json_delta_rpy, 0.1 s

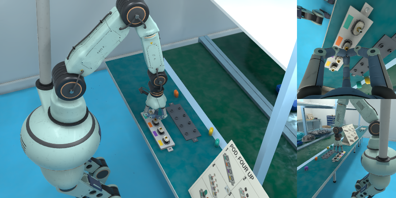R 338 -30 55, 0 0 -100, 100 -3 0, 3, tips 0 -9 133, 8 5 133, -9 5 133. Base. Camera -189 -1161 1348, 29 67 -69, 92 -39 1

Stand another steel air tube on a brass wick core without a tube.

{"arm": {"position": {"x": -0.1, "y": -0.6, "z": -1.8}, "grip": 0.00}}
